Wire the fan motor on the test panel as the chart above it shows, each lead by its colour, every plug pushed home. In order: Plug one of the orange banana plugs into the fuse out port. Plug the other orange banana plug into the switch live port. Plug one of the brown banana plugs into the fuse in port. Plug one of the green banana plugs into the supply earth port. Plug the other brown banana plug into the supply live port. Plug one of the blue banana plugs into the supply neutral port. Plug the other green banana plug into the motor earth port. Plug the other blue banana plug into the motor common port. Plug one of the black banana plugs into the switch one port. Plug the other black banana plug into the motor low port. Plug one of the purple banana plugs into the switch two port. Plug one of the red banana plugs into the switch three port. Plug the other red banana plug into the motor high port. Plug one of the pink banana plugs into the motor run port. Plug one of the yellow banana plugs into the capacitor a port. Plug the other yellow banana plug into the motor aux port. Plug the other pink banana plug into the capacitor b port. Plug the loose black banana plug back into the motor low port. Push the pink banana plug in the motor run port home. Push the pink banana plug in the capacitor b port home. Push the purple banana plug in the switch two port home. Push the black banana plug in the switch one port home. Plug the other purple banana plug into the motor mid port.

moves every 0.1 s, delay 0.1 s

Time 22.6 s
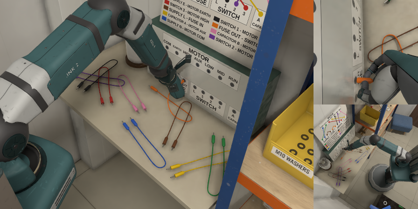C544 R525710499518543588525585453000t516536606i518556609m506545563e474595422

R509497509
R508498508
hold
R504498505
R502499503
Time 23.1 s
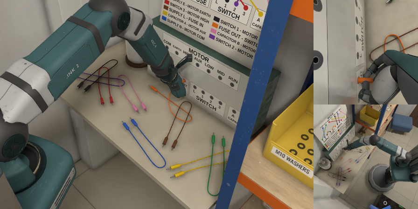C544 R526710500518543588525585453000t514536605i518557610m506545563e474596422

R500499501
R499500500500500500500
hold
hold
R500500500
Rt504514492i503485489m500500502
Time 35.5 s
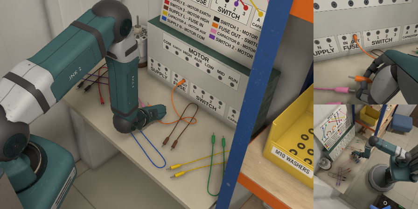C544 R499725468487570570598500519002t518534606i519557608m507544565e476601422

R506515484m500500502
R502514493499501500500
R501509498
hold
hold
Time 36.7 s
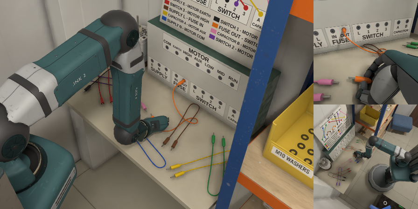C544 R500729466488571569599500517005t518531607i518559608m507544566e479606422

Rt500500499i500504500m500500503
Rm500499505
Ri500502500m500500505
R500499499m500500504
R500497499501501501500
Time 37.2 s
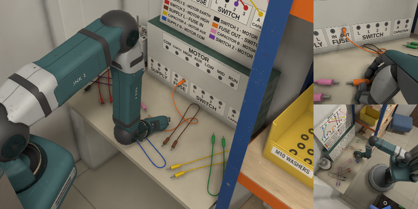C544 R500729465488571569599500517008t518530606i518563608m507544571e479606422

hold
hold
R500502499m499500501
R500504499
hold
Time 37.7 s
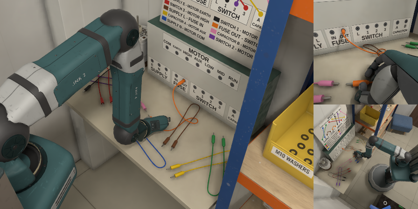C544 R500729465488570570599500516008t518530606i518564608m506544573e479606422

hold
hold
Rt499502500i500497500m500500501
Rt499505500i500495500
Ri500495500
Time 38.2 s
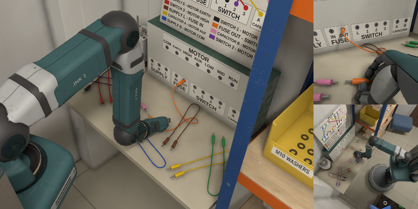C544 R500729465488570570599500516007t518531606i518562608m506543574e479606422

Ri501495500
Ri501494500
Rt501499499i501497498
Rt501505497i501493496m500500497
Rt501510495i501490494
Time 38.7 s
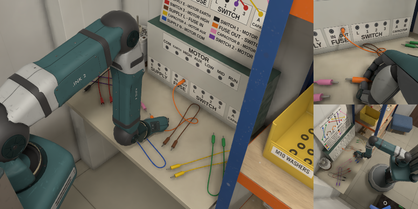C544 R500729465488570570599500516002t518533607i519557608m506543574e479606422

Rt501511495i502490495m500500497
R500497500m500500497
R500493500499499499500m500500497
R500489500m500500497
R500488500m500500497
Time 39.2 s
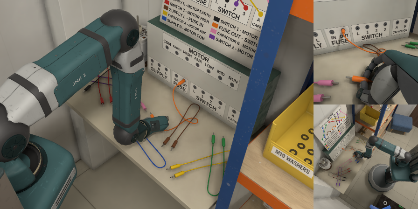C544 R500728465488571569599500517001t518534607i521556608m506543569e479604421

R500488500
R500489501m500500497
R500491501
R500496500m500501497
hold
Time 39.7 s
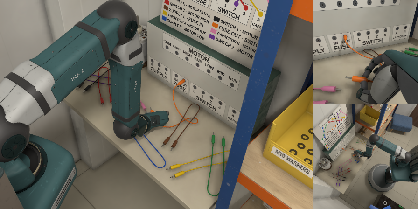C544 R500722465488571569599500517001t518534607i521556608m506544564e478599420

hold
R500492500
R501483501500501501500t502515491i501486491
R505476503501505507500t502519488i501483488
R508475504502510514500i502482488
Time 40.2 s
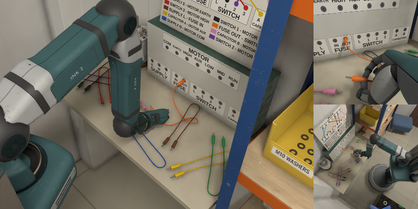C544 R501718465488571570599501516001t518535606i519556608m506545563e477593419

R513481507503515520500
R516490508503519524500t502519489
R518496509502521526500
R519497509501522525500
R519497509501523524500
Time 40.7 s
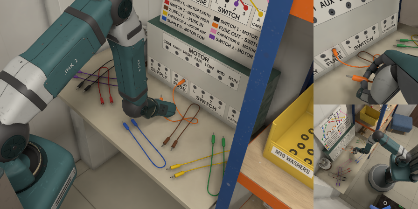C544 R509711470485561578589543483000t518535607i519556608m506545563e476583415

R519497509500524523500
R519498509499525522500
R519498510499526521500
R520498511498525519500
R521499512497523517500
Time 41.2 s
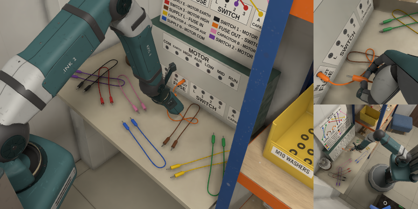C544 R517710476496558582555570453000t518535607i519556608m506544563e476582414

R522501515498518512500
R521503516499511507500
R517504514499505503500
R512503510
hold
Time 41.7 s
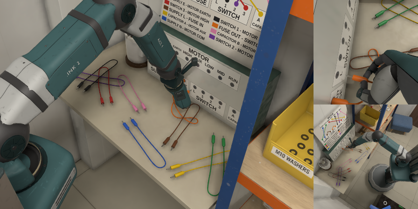C544 R527711483505561579531575441000t518535607i519556608m506545563e478589416

R502500501500500500500
hold
R500500500
R500500500501500499500
R501501501502497496500
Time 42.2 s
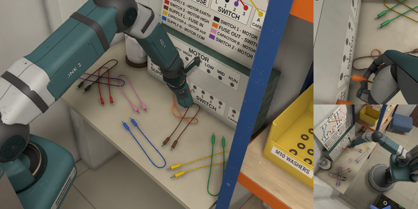C544 R529711484506560580532575442000t518535607i519556608m506545563e479589416

R502502502503495494500
R503501503503496495500
R503500503t501519489i504482487
R503500503
R503500503
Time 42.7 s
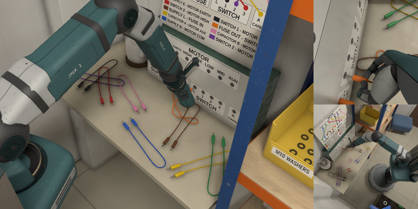C544 R530711486505557582539575446000t517535607i519556608m506544563e479591417

R504499503
R505498502
hold
hold
hold
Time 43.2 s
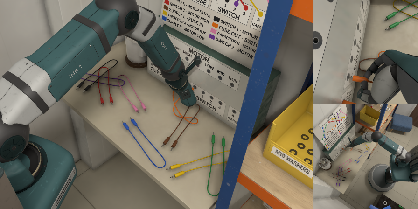C544 R531711486505557582539575446000t517535607i519556608m506544563e479591417

hold
hold
hold
R503499503
R505498505
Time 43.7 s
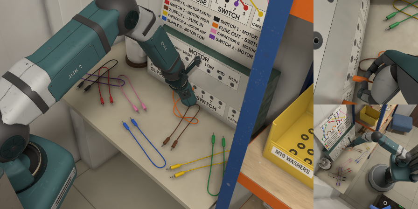C544 R531711487505557582538575446000t516535607i519556608m506544563e479591417

R506498506
R506498506500500500500
R506498507
R507498508
R508498509
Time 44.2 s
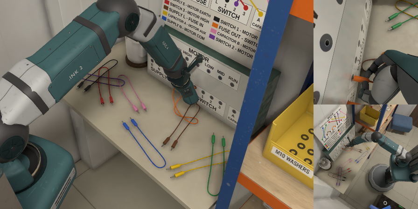C544 R533710488505557582538575445000t515536606i519556608m506544563e480593417

R508498508t503517490i504481486
R506497507
hold
R504498504
R502499502
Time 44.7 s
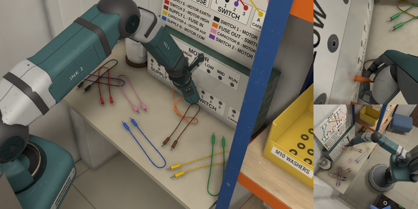C544 R534711489505557582538575445000t514536605i519557608m506544563e480594417

R500499500
R499500499
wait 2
Rt504513493i503485489
Rt501504498i501494497
Rt500499500i500501500
Rt500497500i500503500
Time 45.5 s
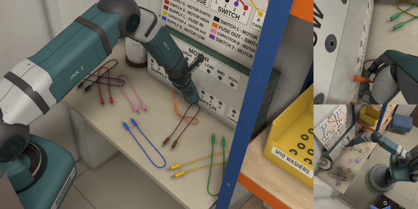C544 R534711489505557582538575446001t514535606i519557609m506544563e480593417

Rt500495500i500505500
Rt501494501i499507499m500499505
Rt502496500m500500506
Rt503500500i499502499m500500506
R499499499m500500506
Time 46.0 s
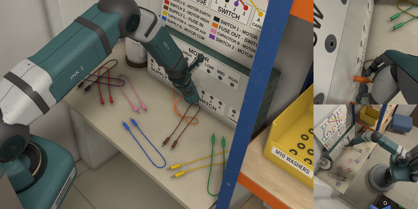C544 R534711489505557582538575446010t516529606i518564608m506544569e480593417

R499495493500501500500i500499500m500499505
R498489484500502500500m500500502
R491484473500502500500m500500502
R484481464500500499500
R476485454498491494500
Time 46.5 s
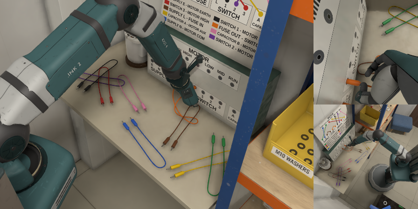C544 R529704476507557582539574445008t517530606i518564608m506543574e479583412

R472491448496480487500
R474496446494472481500
R478499447492469478500
R480500448489469476500
R480501449488470476500
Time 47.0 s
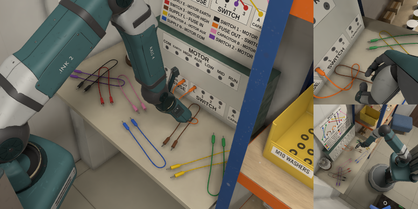C544 R517702448490569572584545469008t517530606i518564608m506543574e479571403

R480509449488475478500
R481518452490481481500
R485527462493490489500
R490530473497498495500
R493527483
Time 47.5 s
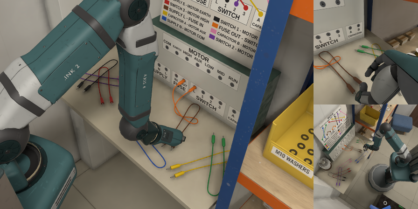C544 R510712428492579561597521485008t517530606i518564608m506543574e488578400

R495519488500502500500
R498510493
hold
hold
hold
R504501505502501500500t500497500i499502500
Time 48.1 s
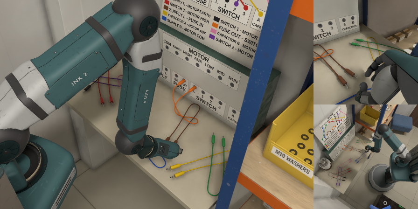C544 R509717425493579561596521484008t517530606i518564608m506543574e491584400

R508503511504502499500
R513505518507503498500
R517506522509505498500i500501500
R519508524511505498500
R518512522510505498500
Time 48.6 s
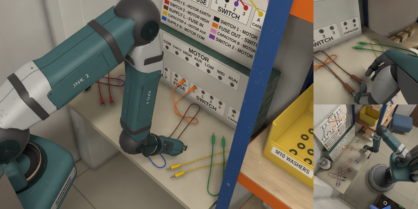C544 R515719434498572569596521481012t517528606i517566608m506543574e491591404

R512516515507503498500
R507518507504502499500
R503516502
R502512500
R506506499
